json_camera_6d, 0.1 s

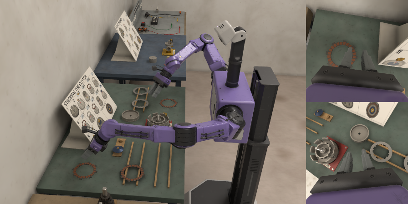R -1 -47 1887, -55 83 11, -53 -45 72, 30. L -315 245 1531, -62 62 49, 16 -51 84, 30. Base. Camera 1065, 1 -85 -52
{"right": {"position": [-0.001, -0.047, 1.887], "rotation": [-0.644, -0.332, -0.690, -0.534, -0.452, 0.715], "gripper": 0.030}, "left": {"position": [-0.315, 0.245, 1.531], "rotation": [-0.772, -0.598, -0.217, 0.160, -0.513, 0.843], "gripper": 0.030}, "base": [0.000, 0.000, 0.000]}

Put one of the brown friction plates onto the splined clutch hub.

{"right": {"position": [0.018, -0.061, 1.953], "rotation": [-0.606, -0.261, -0.752, -0.633, -0.415, 0.654], "gripper": 0.030}, "left": {"position": [-0.315, 0.244, 1.531], "rotation": [-0.772, -0.598, -0.217, 0.160, -0.513, 0.844], "gripper": 0.030}, "base": [0.000, 0.000, 0.000]}
